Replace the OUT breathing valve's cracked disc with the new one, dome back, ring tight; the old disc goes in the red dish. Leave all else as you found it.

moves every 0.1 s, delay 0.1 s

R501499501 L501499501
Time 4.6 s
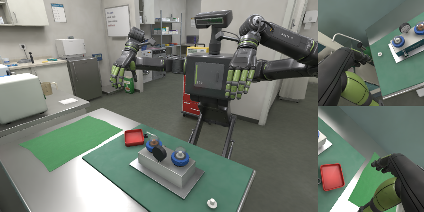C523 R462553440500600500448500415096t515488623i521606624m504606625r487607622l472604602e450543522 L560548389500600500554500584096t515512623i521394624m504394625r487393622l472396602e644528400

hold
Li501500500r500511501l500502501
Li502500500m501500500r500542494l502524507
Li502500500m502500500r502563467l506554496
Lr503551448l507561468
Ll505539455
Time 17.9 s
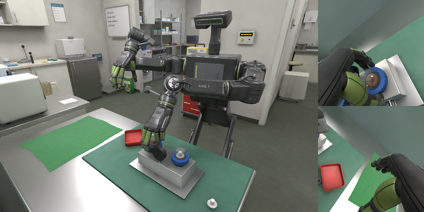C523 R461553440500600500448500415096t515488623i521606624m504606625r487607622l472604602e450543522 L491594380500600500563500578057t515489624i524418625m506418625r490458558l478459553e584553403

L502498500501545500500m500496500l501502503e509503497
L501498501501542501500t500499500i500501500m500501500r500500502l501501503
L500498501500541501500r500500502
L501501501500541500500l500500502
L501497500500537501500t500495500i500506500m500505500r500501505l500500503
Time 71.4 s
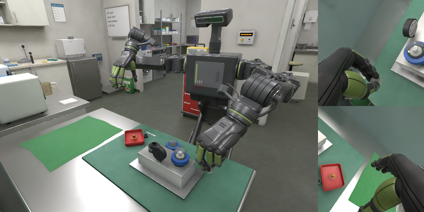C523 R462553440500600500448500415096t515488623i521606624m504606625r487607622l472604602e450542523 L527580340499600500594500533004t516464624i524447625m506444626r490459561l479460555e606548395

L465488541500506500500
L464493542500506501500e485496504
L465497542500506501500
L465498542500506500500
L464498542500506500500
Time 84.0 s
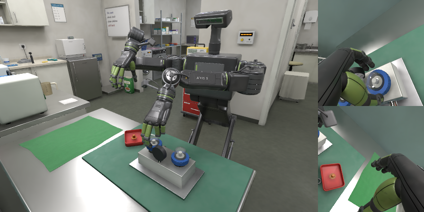C523 R461553440500600500448500415096t515488623i521606624m504606625r487607622l472604602e450543522 L491589380500600500550500586061t514491624i524416625m506415625r490458559l478459554e581544405

Lr500500503l501502504
L501499501r500500502
L501504500r500501503
L502510500r500500502l500500502
L502513500500499500500r500500502
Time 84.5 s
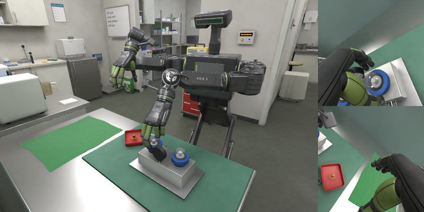C523 R461553440500600500448500415096t515488623i521606624m504606625r487607622l472604602e450543522 L491590380500600500550500586063t514493624i524415625m506414626r490460565l479461558e581545405

L502512499r500500501
L501506500
hold
L501499501
Lt501495500i500506500m500505500
hold
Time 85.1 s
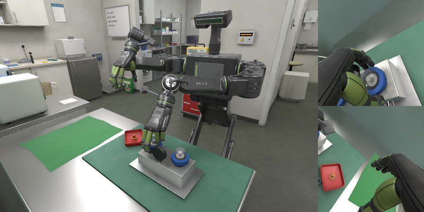C523 R461553440500600500448500415096t515488623i521606624m504606625r487607622l472604602e450543522 L491594380500600500550500587063t514493624i524415625m506414626r490460566l479461559e581548405

Lt500495500m500505499
Lt500496500
Lt501482498i499509499m500508498r500500498l500500498
Lt502468494i499516498m500514497r500500497l501500497
Lt503466492i498517498m500516496r500500497
Lt502470494m500515497r500500497l501499497
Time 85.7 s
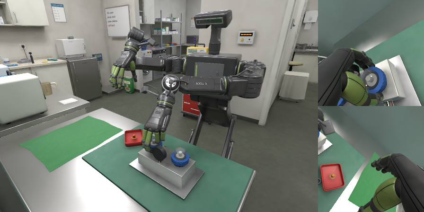C523 R461553440500600500448500415096t515488623i521606624m504606625r487607622l472604602e450543522 L491595380500600500550500587051t515486624i524421625m506420625r490460565l479461558e581548405

Lt502477496i499512499m500512498r500500497
Lt501484498i499509499m500508499r500500497l500500498
Lt501488498i499507499m500506499r500500497l500500498
Lt500492499i499505499m500504499l500500498
L502499500500503500500t500494500i500504500m500503500r500499498l500499498
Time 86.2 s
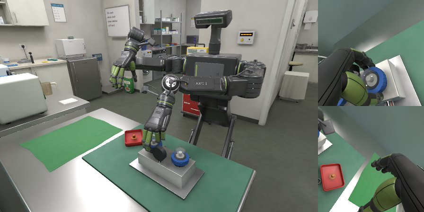C523 R461553440500600500448500415096t515488623i521606624m504606625r487607622l472604602e450543522 L491594380500600500549500587051t515487625i524421625m506420625r490460560l479460554e581548405

L502500500500509500500t500495500i500503500m500502500l500499499e505499497
L502500501501527500500r499499500l500499501
Re500502499 L502500501501544499500t500492499i499505499m500504499e520505489
L502500501500547500500t501488499i499507499m500506499r500499499l500499500
L502500501500544501500r500499498l500500499
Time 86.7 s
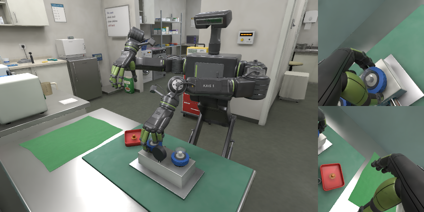C523 R461553440500600500448500415096t515488623i521606624m504606625r487607622l472604602e450543522 L491594380500600500583499556052t516487625i524420625m506420625r490459559l478459553e589549401

L502500500500543500500t500489499l500500498
L501500500500542500500t499490499i499506500m500505499r500499498
L501500500500541500500t499491499l500499499
L501499501500534500500t499495500i500503500m500502500
L502500501500522500500t500499500i500500499m500500501r500501501l500500501
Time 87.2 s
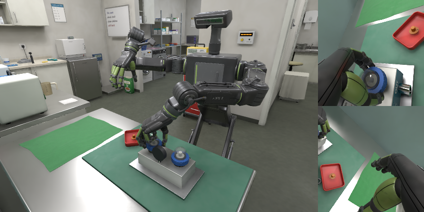C523 R461553440500600500448500415096t515488623i521606624m504606625r487607622l472604602e450543522 L491594380500600500599500490052t516487625i524421625m506420625r490457556l478459551e584554403

L502499501t500501500i500498500m500498500
L502499500500500500500t500503500i500495500m500495500
L502498500500488500500t500501500i500498500m500498499
L502498500499474500500t500502500i500497500m500497500e527500485
L502499501499464500500t499504500i500495500m500495500r500500503l500500501
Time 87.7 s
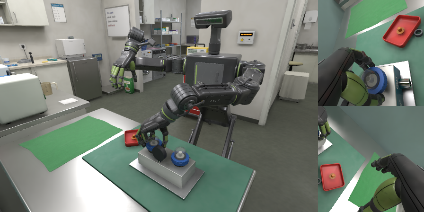C523 R461553440500600500448500415096t515488623i521606624m504606625r487607622l472604602e450543522 L491594380500600501598500478058t516490625i524417625m506417625r490458557l478459552e580554405

L502499501500460501500r500500504l501502505
L501498501500459501500r500501503l501501504
Re500500500 L501498501500459501500t499499500i500501500m500501500r500501506l501502506e498497501
Re500500499 L500499501500454500500t500494500i500504500m500503500l501501503e487507506
L500499500500449501500t500499500i500503500m500502500l500501503
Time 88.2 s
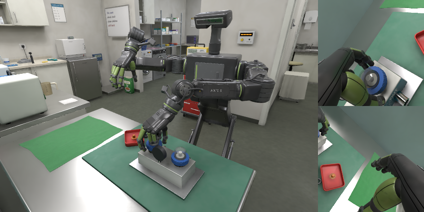C523 R461553440500600500448500415096t515488623i521606624m504606625r487607622l472604602e450543522 L491594380500600500588500547066t515494625i524413625m506412625r490459562l478460557e589551401

L501497500500460501500t500497500i500505500m500505500l500500501
L502498500500478500500t500497500i500505500m500505500
L502499500500492500500m500505500
Lt500497500
L502499500500502500500t500495499i500503500m500503499
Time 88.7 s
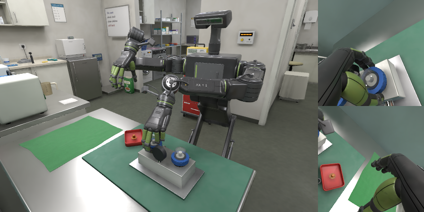C523 R461553440500600500447500415096t515488623i521606624m504606625r487607622l472604602e450543522 L491594380499600500550500587054t515489625i524420625m506419625r490459566l478461560e581551405

L502499500500507500500t501480497i499510499m500509498r500500498l501499498
L502499500500523500500t502467492i498517497m500516496r500500497l501500497
L501499500501541499500t501469493l501500497
L502499500500547500500t500479497i499510499m500510498r500500497l501500497e516503491
L502499500500546501500t499486498i500507499m500506499r500500497
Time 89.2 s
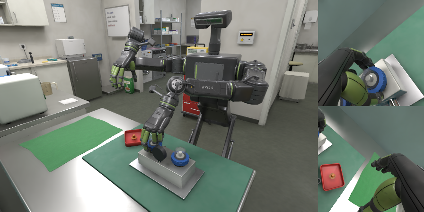C523 R461553440500600500448500415096t515488623i521606624m504606625r487607622l472604602e450543522 L491595380501600500575499566049t516486624i523422625m506421625r490460563l479461557e586553402

L502499500500543500500t499492499i500504500m500503499l500500498
L501499500501541500500t498495500i500502500m500502500r500500497l500500498
L501499500501541500500t498497500m501501500l500500498
L501498500500537500500t499498500i500501500
L501499501500525501500t500499500i500501500m500501500r500500501l500500501
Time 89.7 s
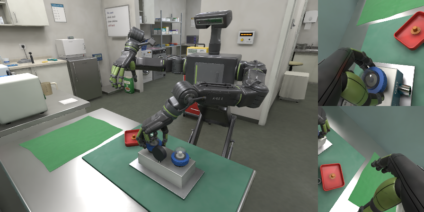C523 R461553440500600500448500415096t515488623i521606624m504606625r487607622l472604602e450543522 L491594380500600500600500493052t516488625i524421625m506420625r490460559l479461554e584556403

L502499501500512501500t500500499i500499500m499499500
L502498501500501500500t499502500i500496500m499496500
L502498501500491499500t499501500i500497500m500497500r500500501e508499495
L502499500500476500500t499503500i500496500m500496500
L502499501500465500500t499505500i500494500m500495500r500500502l500500502
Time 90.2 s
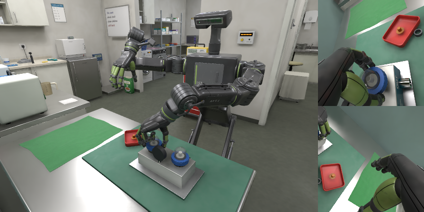C523 R461553440500600500448500415096t515488623i521606624m504606625r487607622l472604602e450543522 L491594380500600500597500476057t517490625i524418625m506418625r491460560l479461555e580554406

L502500502500460501500m500495500l500500503
L501498501500459501500t499502500r500500502l500500504
L501499501500458501500t499498500i499501500m501501500r499500504
L500499501500455500500t499494500i499503500m500503500
L500498501500450500500t500499500i500501500m500501500
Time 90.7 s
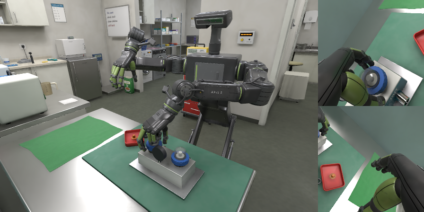C523 R462553440500600500448500415096t515488623i521606624m504606625r487607622l472604602e450543522 L491595380500600500589500545066t515494624i524413625m506413625r490460563l478461559e589552401

L501498500500458501500t500496500i500505500m500505500r500500501
L501498500500476501500t500496500i500505500m500505500
L502499500500490500500i500505500m500505500
Lt500500499i500501500m500501500
Lt501487499i500506500m500506499r500500499
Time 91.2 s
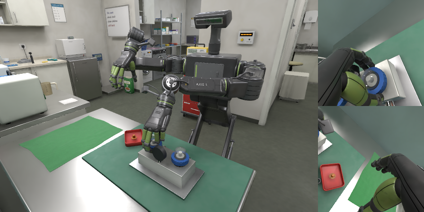C523 R461553440500600500447500415096t515488623i521606624m504606625r487607622l472604602e450543522 L491594380500600500550500587055t515489625i524419625m506419625r490460566l478461559e581550405

Lt502471495i499513498m500513497r500500497l501500497
Lt503462490i498519497m500518495
Lt502469493i499515497m500514496r500500497
Lt501475495i499513498m500513497r500500497l501499498
Lt501482497i499510499m500510498l501499498
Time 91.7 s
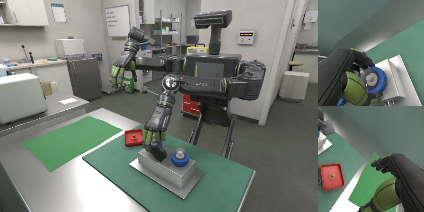C523 R461553440500600500448500415096t515488623i521606624m504606625r487607622l472604602e450543522 L491594380500600500549500587050t515485624i524421625m506421625r490460562l479461556e581550405

L500499501t500487498i499507499m500507499r500500497l500500498
Lt500490499i499505499m500506499r500499497l500500498
L501499501t501492500i500504500m500504500l500500498
Lt501494500i500503500l500499498
Lt501495500i500502500m500503500r500498500l500499500
L501499501500503500500r500499501l500500501
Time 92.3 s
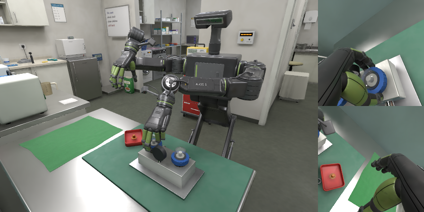C523 R461553440500600500448500415096t515488623i521606624m504606625r487607622l472604602e450543522 L491594380500600500549500587052t515487625i524420625m506420625r490459558l479460553e581549405

L501499501500511500500t501494499i499504499
L501500501501529500500t501492499m501504499
L501500501501544500500t501489499i500506500m501506499r500500499l500500499
L502499501500548500500t501488499i500506500r499499498l500499499e516506492
L502499501500544500500t501487499m500507499l500499498
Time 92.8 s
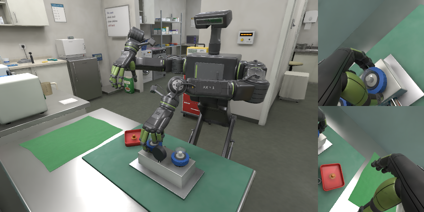C523 R462553440500600500448500415096t515488623i521606624m504606625r487607622l472604602e450543522 L491594380500600500584500555052t515487624i524421625m506420625r490458559l478459553e588552401

L501499501500542500500t501489499m500506499r500499498
L501499501500541501500t500491499i499505499
L501499501500541500500t500492499i499504499m500504499
L501499501500534500500t500496500i500502500m500502500
L501499501500521500500t500499500i500500501m500499500r500500501
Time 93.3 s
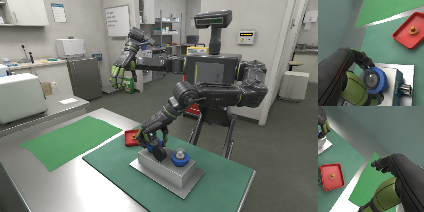C523 R461553440500600500447500415096t515488623i521606624m504606625r487607622l472604602e450543522 L491594380500600500598500482052t515488624i523421625m506421625r490457556l478459551e580555406

L502499501t500501500i500497500m500497500
L502499501499499500500t499503500i500495500m500495500
L503499499499487500500t499500500i500497500m500497500
L503499499499472500500t500502500i500497500m500497500
L502499500500462500500t500503500i500495500m500495500r500502503l500501504e526498485
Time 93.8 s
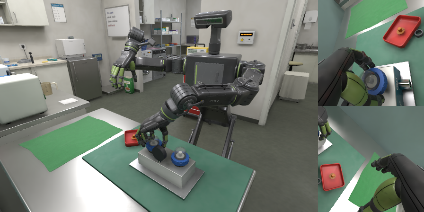C523 R461553440500600500448500415096t515488623i521606624m504606625r487607622l472604602e450543522 L490595380500600500598500478059t515491624i524417625m506417625r490457557l478459551e580555405

L501499501500460501500r500502504l500501503
L501498501500459501500r500500504l501503504
Re500500500 L501498501500457501500t500498500i500501500m500501500r500501506l501501505e498495501
L501498501500453500500t500492500i500504500m500504500r500501504
L501499501500451500500t500495500m500505500r500501504l500500503
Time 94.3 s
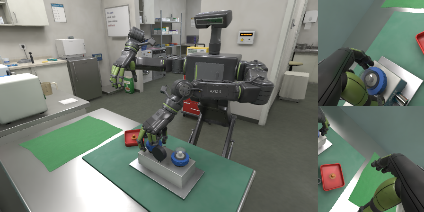C523 R461553440500600500448500415096t515488623i521606624m504606625r487607622l472604602e450543522 L491594380500600500587500549066t515494624i524413625m506413625r490459563l479461557e588552401

L501498500500464501500t500495500i500505500m500505500
L501498500500480501500t500501500i500505500m500505500
Lt500495500i500502500m500502500r500500499
Lt501481497i499507499m500507498r500500498l501499498
L502499500500502499500t502467493i499513498m500513496r500500497
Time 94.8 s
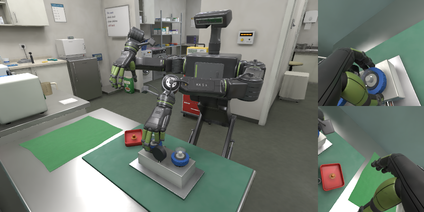C523 R461553440500600500448500415096t515488623i521606624m504606625r487607622l472604602e450543522 L490594380499600500550500587054t515489624i524420626m506419625r490460566l478461559e581550405

L502499500500508499500t502467492i499514498m500514496r500500497l501500497
L501499500500525500500t501471494m500514497r500500497l500500497
L501499500500542500500t500479496i499510499m500510498r500500497e520506489
L502499500501548500500t500487498i500505499m500506499r500500497l500500498
L501499500501546500500t500490499i500503500m500504500r500500497l501499498
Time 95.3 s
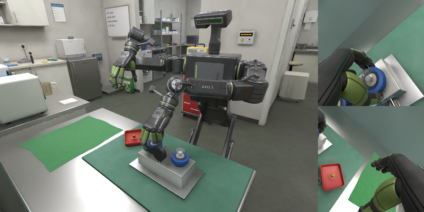C523 R461553440500600500447500415096t515488623i521606624m504606625r487607622l472604602e450543522 L491595380500600500576500565050t515486624i524422625m506421625r490460562l479460555e586552402

L501499500500543501500t499493499i500502500m500504500l501499498
L501499500500542501500t499494499m500503500r499499498l500499498
L501499500501541500500t499494500i500501500m500502500r499498500l500499500
L501499500501536501500t499497500m500501500r500499500
L501499501500524501500t499499500i500501500r501501501l501500501
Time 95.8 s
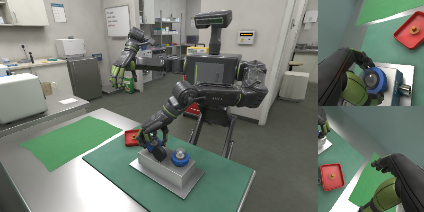C523 R461553440500600500448500415096t515488623i521606624m504606625r487607622l472604602e450543522 L491594380501600500600499492052t516488624i524421625m506420625r490459558l479459553e583556404

L501499501500511501500t499501500i500498500m500498500
L501498501500501500500t499503500i500496500m500496500r500501500
L501498500500490500500t499501500i500497500m500497500
L502499500500475500500t499502500i500496500m500496500e524501485
L502500501500465501500t499505500i500494500m500495500r500500502l500501502
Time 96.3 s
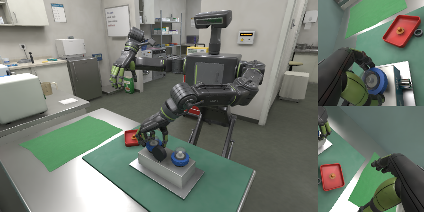C523 R461553440500600500448500415096t515488623i521606624m504606625r487607622l472604602e450543522 L490594380500600500597500477058t516491625i524418625m506418625r491460559l479459554e579555406

L502499501500460501500t499504500r500500503l500502503
L501498501500458501500m500497500r499500503
L501498501500458500500t500498500i500501500m500501500r499499505l500501504e499495501
L501499501500454500500t500494500i499504500m500503500r499499503l500500503
L500499501500450501500t500498500i500503500m500502500r500499503
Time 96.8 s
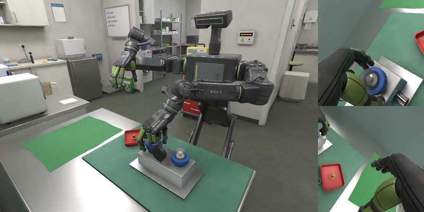C523 R461553440500600500448500415096t515488623i521606624m504606625r487607622l472604602e450543522 L491594380500600500589500546067t515494625i524413625m506413625r490460563l479461557e588552401

L501498500500460501500t500496500i500505500m500505500r500500501
L501498500500478501500t500496500i500505500m500505500
L502498500500491500500m500505500
Lt500496500
Lt500487499i499506500m500506499r500500499l500500499
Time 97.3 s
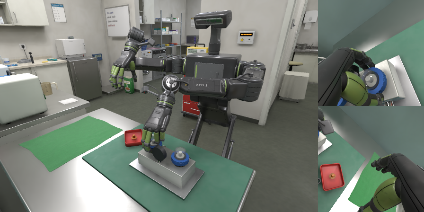C523 R461553440500600500447500415096t515488623i521606624m504606625r487607622l472604602e450543522 L491594380499600500550500587055t515489625i524419625m506419625r490460566l479461559e581550405

Lt502471494i499514498m500514496r500500497l500500497
Lt503462490i498519497m500518495l501500497
L501499500500502500500t502470493i499515497m500515496r500500497
L501499500500506500500t501479496i499510499m500510498r500500497l501499498
L501499500500521500500t501486498i499507499m500507499l501499498
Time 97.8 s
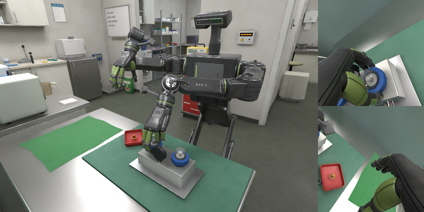C523 R461553440500600500448500415096t515488623i521606624m504606625r487607622l472604602e450543522 L491594380500600500551500586050t515486625i524421625m506420625r490460563l479461556e581550405

L501499501501539500500t500491499i499504500m500504499r500500497l500500498
L502499501501547500500t500494500i500502500m500502500l500500498e519506491
L502500501500546500500t499496500i500501500m500501500r500499497l500500498e511502495
L501500501500543500500t499499500i500501500m500501500r500499499l500499499
L501499501500541500500t499496500i500502500m500502500r500498500
